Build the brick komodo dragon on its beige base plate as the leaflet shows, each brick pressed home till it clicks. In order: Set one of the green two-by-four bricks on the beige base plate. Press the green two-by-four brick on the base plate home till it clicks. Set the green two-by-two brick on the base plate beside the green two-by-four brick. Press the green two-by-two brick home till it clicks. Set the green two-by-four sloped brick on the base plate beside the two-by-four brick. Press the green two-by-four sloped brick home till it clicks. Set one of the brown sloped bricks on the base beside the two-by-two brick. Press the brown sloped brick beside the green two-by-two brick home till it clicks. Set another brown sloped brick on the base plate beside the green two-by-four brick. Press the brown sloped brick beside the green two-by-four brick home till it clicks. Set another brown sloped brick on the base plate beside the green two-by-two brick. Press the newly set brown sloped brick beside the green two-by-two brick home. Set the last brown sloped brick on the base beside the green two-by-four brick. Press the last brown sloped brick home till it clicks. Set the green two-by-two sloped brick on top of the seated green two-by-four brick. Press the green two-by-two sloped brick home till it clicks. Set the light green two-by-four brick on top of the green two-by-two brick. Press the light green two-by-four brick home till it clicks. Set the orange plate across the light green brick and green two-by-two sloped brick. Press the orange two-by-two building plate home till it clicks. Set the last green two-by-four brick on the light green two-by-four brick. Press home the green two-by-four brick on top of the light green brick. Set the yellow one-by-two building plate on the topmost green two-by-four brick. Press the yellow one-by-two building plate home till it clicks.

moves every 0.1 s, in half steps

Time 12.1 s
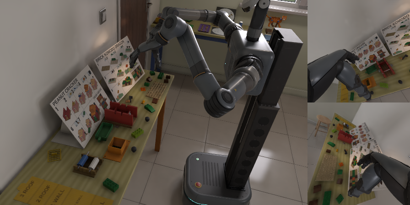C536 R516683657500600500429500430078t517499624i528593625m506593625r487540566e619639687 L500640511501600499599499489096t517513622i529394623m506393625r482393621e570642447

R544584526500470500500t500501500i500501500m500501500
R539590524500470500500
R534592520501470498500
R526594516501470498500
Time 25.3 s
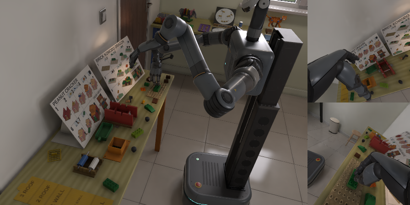C536 R521732620512599496470500405000t517538624i524552625m506552625r487540566e601671676 L500641511501600499599499489096t517513622i529394623m506393625r482393621e570642447

R500516500t500504499i500497499m500498499
R502524501t501512495i499493497m500494497r500500498
R500528500r500500497
R499530502t501505499i500496499m500498500r500500497
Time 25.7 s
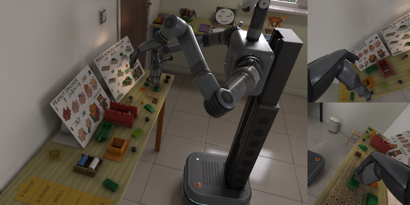C536 R521735620512599496470500405000t516540623i524550624m506549623r487540565e601673675 L501640511501600499599499489096t517513622i529394623m506393625r482393621e570642447

R501534502t501506498i500496499m500498500r500500497
R503536503502500501500
R503534505503500505500r500501499
R505534506506502514500
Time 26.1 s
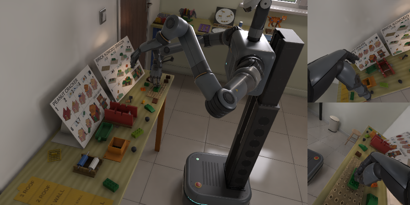C536 R521735619508600497470499405000t516539623i524548624m506548623r487541562e602673675 L501640510500600499599500489096t517513622i529394623m506393625r482393621e570642447

R507534506509502526500
R507534504510500528500e539496516
R505534504510500524500t501509498m500498500r500500501
R501534504505500512500t502510498i500497499m500497499
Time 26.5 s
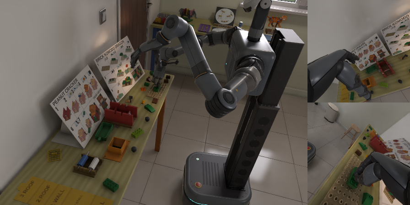C536 R522735619487599504469500405000t516539623i524547624m506548624r487541562e610671679 L502640510500600499599500489096t517513622i529394623m506393625r482393621e570642447

R498530506501500502500t502511497i500497499m500497498r500500499
R498516506t502512496i500496499m500496498r500500499
R498500506i500495498r500500499
R497488503499500496500t502513495m500495497r500500499
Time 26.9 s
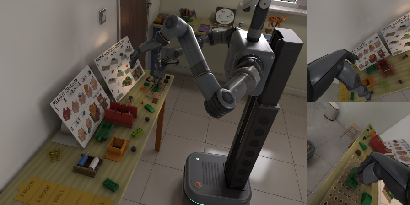C536 R522735619487599505469500405000t516540623i524549624m506549624r487541562e611670680 L501641510501600499599499489096t517513622i529394623m506393625r482393621e570642447

R497478503498500493500
R498466501495500490500t502506497i500499499m500502499r500500501
R498466499496500486500t501493500i501510501m500513501r500499504
R498478499497500491500t501483501i502517501m500518501r500499505
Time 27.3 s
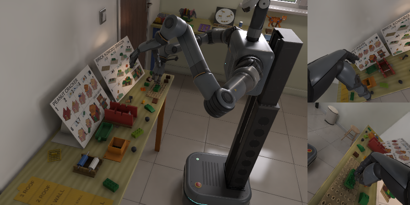C536 R521729620494600502469500405000t516540622i524552625m506552623r487541563e608668680 L501640511501600499599499489096t517513622i529394623m506393625r482393621e570642447

Ri502518500m500516501r500499504
Rm500511500r500500502
Rm500505500
hold
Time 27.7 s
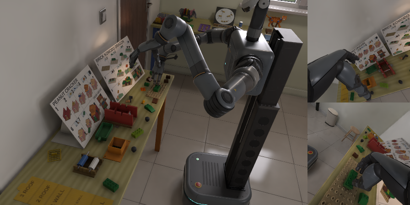C536 R521728620495600501469500405029t517524624i526570625m506570624r487540566e608668680 L500640511501600499599499489096t517513622i529394623m506393625r482393621e570642447

R500498500
R499486502500502500500t500494500i501505500m500506500
R498470508501506498500t500492500i501508500m500508500
R495462530501516498500t500493500m500507500
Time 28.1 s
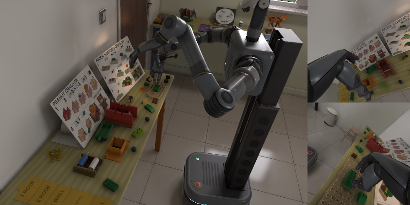C536 R521725621496600501467500405039t517519624i526574625m506575624r487540566e608666681 L500641511501600499599499489096t517513622i529394623m506393625r482393621e570642447

R490464555500528500500
R487476573498534499500
R486488581499536498500
R486496583499536498500
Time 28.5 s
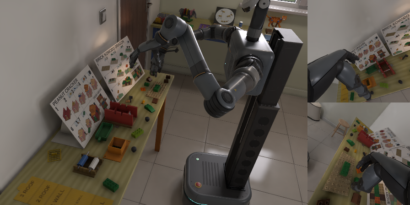C536 R519719635497600502446500416046t517516624i526578625m506578624r487540566e614660684 L500640511501600499599499489096t517513622i529394623m506393625r482393621e570642447

R484500583499534498500
R484506581499534498500
R484508581500536500500
R486512581500536500500
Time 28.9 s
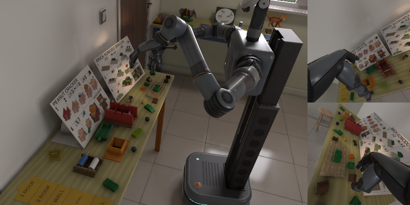C536 R515720653499600501426500433046t517516624i526578625m506578624r487540566e618658685 L500641511501600499599499489096t517513622i529394623m506393625r482393621e570642447

R486516581500536500500
R486528575498534499500e504498501
R487536565498532499500e501506498
R491538543500526500500
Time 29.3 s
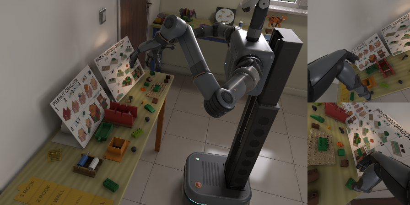C536 R512726670500600499411500455046t517516624i526578625m506578624r487540566e619658685 L500640511501600499599499489096t517513622i529394623m506393625r482393621e570642447

R499534516500516500500
R501520504
hold
hold
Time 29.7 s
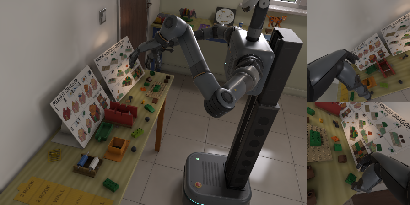C536 R512730672500600499408500461046t517516624i526578625m506578624r487540566e620660685 L500640511501600499599499489096t517513622i529394623m506393625r482393621e570641447

R501514498502500501500
R500528500
R500534500
R498532499
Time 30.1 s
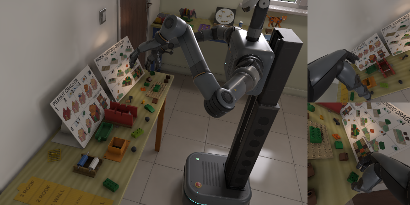C536 R512735672500600500408500461046t517516624i526578625m506578624r487540566e619663684 L500640511501600499599499489096t517513622i529394623m506393625r482393621e570641447

R501528498
R500520500
R500514500
R500508500
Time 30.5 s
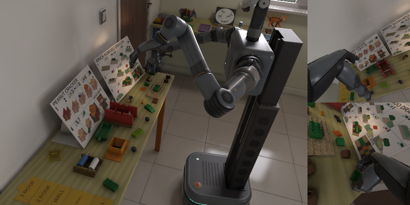C536 R512740672500600500408500461046t517516624i526578625m506578624r487540566e618665683 L500640511501600499599499489096t517513622i529394623m506393625r482393621e570641447

hold
hold
Rt500504500i500497500m500497500
Rt500507500i500495500m500495500
hold
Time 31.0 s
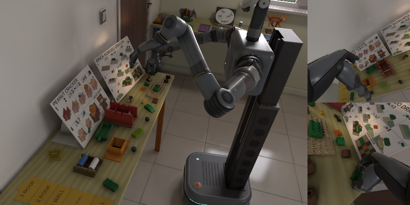C536 R512741672500600500408500461040t517519624i526575625m506576624r487540566e618666683 L500641511501600499599499489096t517513622i529394623m506393625r482393621e570641447

Rt500505500i500495500m500495500
Rt500505500i500495500m500495500
Ri500495500m500495500
Rt500502500i500495500m500495500
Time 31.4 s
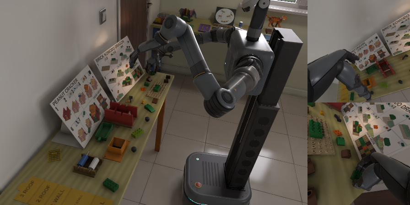C536 R512741672500600500408500461029t517524624i526570625m506570625r487540566e618666683 L500641511501600499599499489096t517513622i529394623m506393625r482393621e570641447

Rt500506498i500498499m500498499
Rt501517495i500493498m500494497r500500498
Rt503528491i499489497m500490496r500500497
Rt503528490i499486496m500487495r500500497
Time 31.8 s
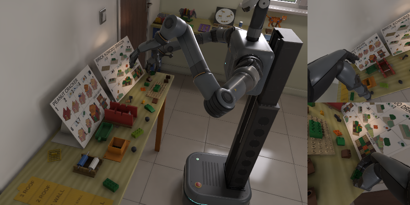C536 R512741672500600500408500461026t516527623i526569624m506569624r487540564e618666683 L500641511501600499599499489096t517513622i529394623m506393625r482393621e570641447

Rt503527491r500500497
Ri499485496r500500497
Rr500500497
Rt504527491r500500497
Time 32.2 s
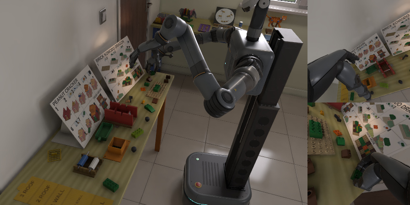C536 R512741672500600500408500461026t516527623i526569624m506569624r487540560e618666683 L500641511501600499599499489096t517513622i529394623m506393625r482393621e570641447

R500498500
R500484500i499486496r500501498
R502466494500504500500
R510454474500516500500
